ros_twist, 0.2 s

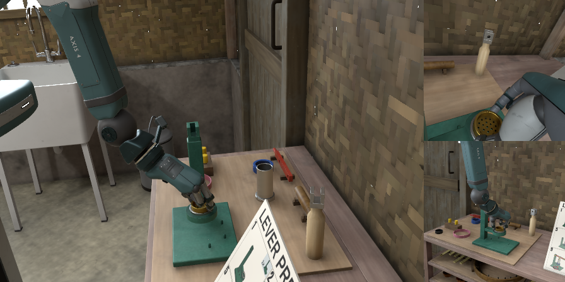R 597 -23 108, 23 33 -91, 83 -56 0, 23, tips 15 20 124, 15 71 125, 6 45 63. Base. Camera 761 -727 584, -16 89 -42, 99 15 -7

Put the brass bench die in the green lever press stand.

twist: {linear: {x: 0.000, y: 0.000, z: 0.000}, angular: {x: 0.00, y: 0.00, z: 0.00}}
gripper: {position: 0.010}
thumb: {thumb_x: -0.003, thumb_y: -0.055, thumb_z: 0.009}
index: {index_x: -0.007, index_y: 0.056, index_z: 0.013}
middle: {middle_x: 0.000, middle_y: 0.000, middle_z: 0.000}
cmd_vel: {linear: {x: 0.000, y: 0.000}, angular: {z: 0.00}}
